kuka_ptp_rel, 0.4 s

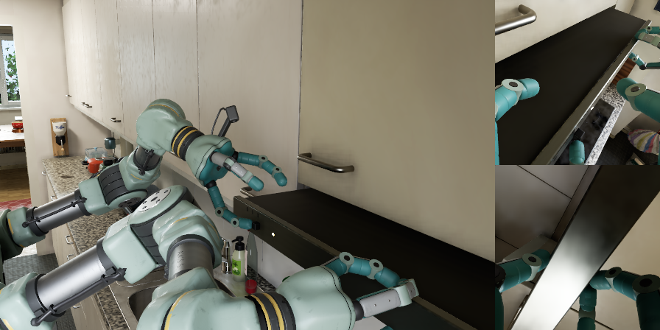R joints 122 13 82 96 87 142 28, 507 -601 1493, 99 0 -10, 10 0 99, 37, tips 0 -39 147, 8 18 141, -9 18 141. L joints 110 -14 -53 68 -134 80 -47, 509 -301 1533, 45 -78 -43, -53 -62 58, 90, tips 0 53 147, 45 -26 147, -46 -28 147. Torso joints 511. Camera 154 -924 1747, 46 86 -22, 88 -47 0

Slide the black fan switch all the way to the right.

R: PTP_REL {A1 -1.21, A2 -0.36, A3 -0.05, A4 -0.57, A5 1.90, A6 -0.55, A7 1.48}
R: GRIP(21.7)
L: PTP_REL {A1 -0.05, A2 -0.01, A3 0.06, A4 -0.47, A5 0.20, A6 -0.14, A7 -0.38}
L: GRIP(87.7)
L: SET_middle({middle_x 0.9, middle_y 1.6, middle_z -0.6})
